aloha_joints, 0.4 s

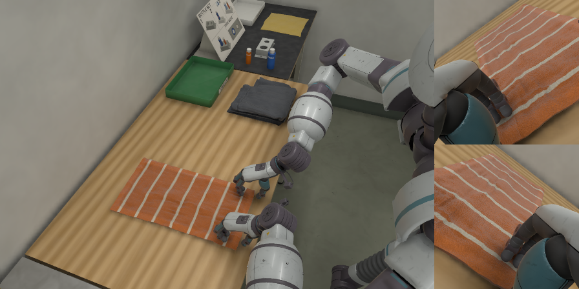R joints 73 63 -101 133 3 -70 95, 486 -203 25, 9 0 -100, 100 -2 9, 45, tips 21 25 153, 30 90 155, 6 91 154. L joints 62 39 -86 127 5 -82 81, 502 4 27, 8 -2 -100, -99 15 -8, 46, tips 21 -25 153, 30 -91 154, 6 -91 155. Torso joints 514. Base. Camera 398 674 1136, 17 -69 -70, -97 -24 0
[1.078, 0.682, -1.504, 2.210, 0.091, -1.426, 1.405, 0.39, 0.021, -0.025, 0.153, 0.030, -0.091, 0.154, 0.006, -0.091, 0.155, 1.269, 1.099, -1.764, 2.319, 0.052, -1.218, 1.653, 0.38, 0.021, 0.025, 0.153, 0.030, 0.090, 0.155, 0.006, 0.091, 0.154, 0.514, 0.000, 0.000, 0.000]

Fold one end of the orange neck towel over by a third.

[1.075, 0.681, -1.513, 2.198, 0.082, -1.412, 1.413, 0.39, 0.021, -0.025, 0.153, 0.030, -0.091, 0.154, 0.006, -0.092, 0.155, 1.261, 1.094, -1.766, 2.307, 0.041, -1.211, 1.659, 0.38, 0.021, 0.025, 0.153, 0.030, 0.091, 0.155, 0.006, 0.091, 0.154, 0.514, 0.000, 0.000, 0.000]
